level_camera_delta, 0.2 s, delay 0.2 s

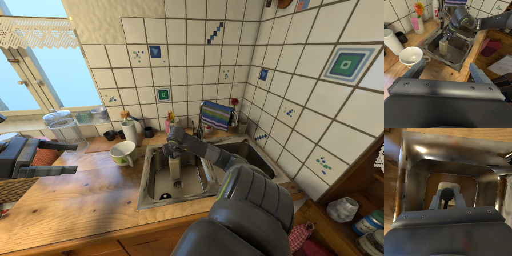R -98 503 514, -16 90 40, 92 -1 39, 29. L -361 282 278, 67 55 49, 61 -3 -79, 110. Camera 555, 0 54 84, 100 0 0

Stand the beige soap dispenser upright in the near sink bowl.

R500526500500500500471 L555446541507520494500
